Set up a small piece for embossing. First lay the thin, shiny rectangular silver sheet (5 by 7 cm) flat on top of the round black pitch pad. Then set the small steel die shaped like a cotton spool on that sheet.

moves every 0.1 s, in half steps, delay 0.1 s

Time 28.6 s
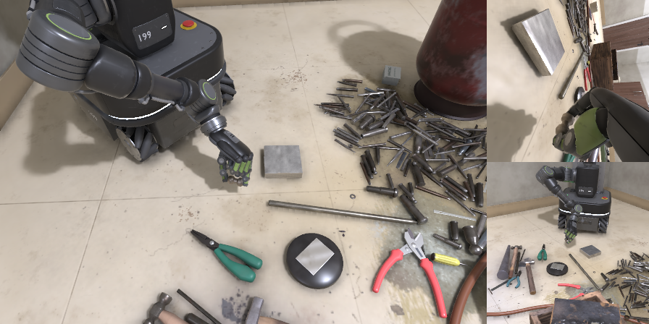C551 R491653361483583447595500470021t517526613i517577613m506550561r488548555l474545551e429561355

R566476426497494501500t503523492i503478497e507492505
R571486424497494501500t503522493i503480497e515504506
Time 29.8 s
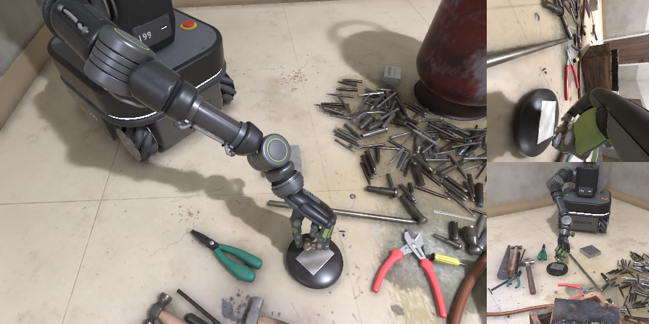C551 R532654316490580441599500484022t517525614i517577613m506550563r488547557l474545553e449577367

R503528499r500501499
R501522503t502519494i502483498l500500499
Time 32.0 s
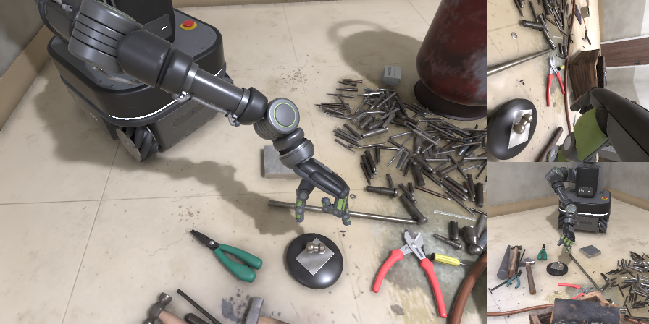C551 R534634323491580440599500485050t516506613i517594611m506550570r488546563l474544558e445561364

R499498502t501500500
hold
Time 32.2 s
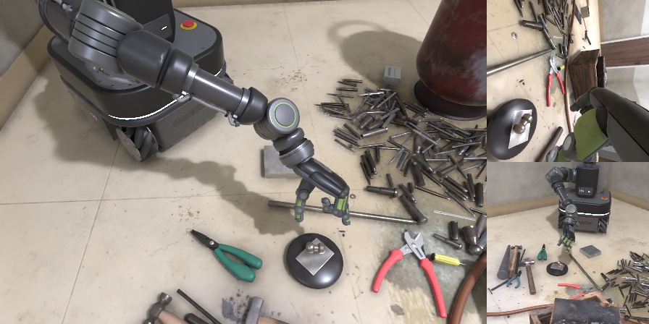C551 R534634323491580440599500485051t516505613i517594611m506550571r488546564l474544558e445561364

hold
hold
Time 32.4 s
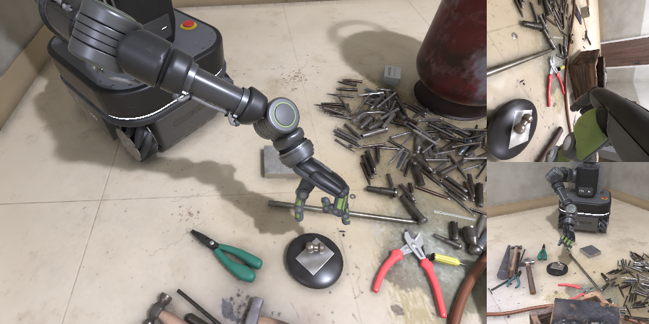C551 R534634323491580440599500485050t516505613i517594611m506550571r488546564l474544558e445561364

hold
hold
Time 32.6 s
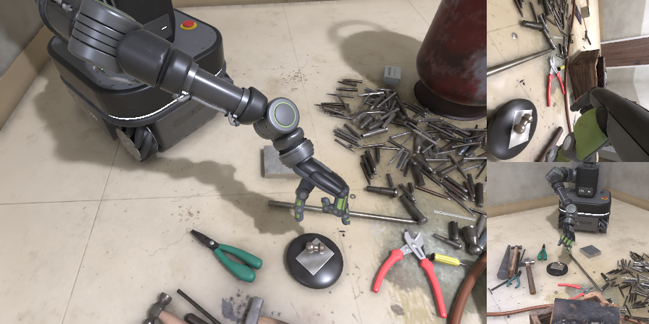C551 R534634323491580440599500485050t516505613i517594611m506550571r488546564l474544558e445561364

hold
hold
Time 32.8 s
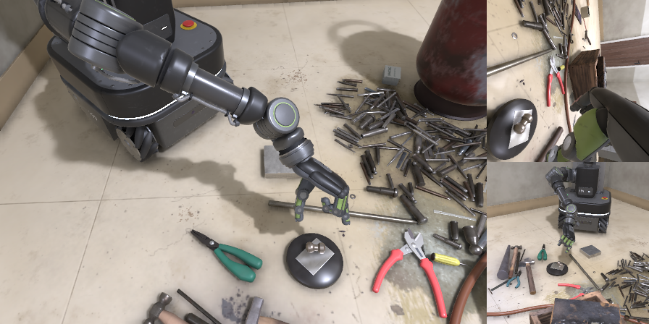C551 R534634323491580440599500485050t516505613i517594611m506550571r488546564l474544558e445561364

hold
hold
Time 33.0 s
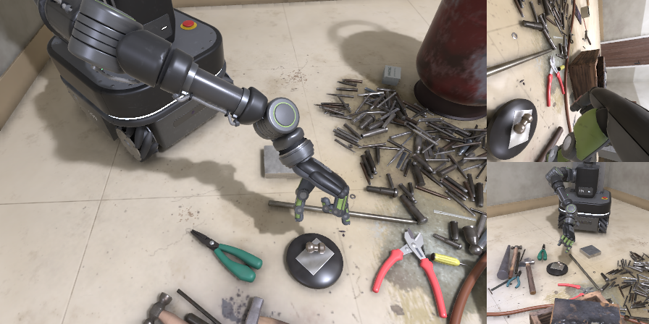C551 R534634323491580440599500485050t516505613i517594611m506550571r488546564l474544558e445561364

hold
hold
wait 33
done
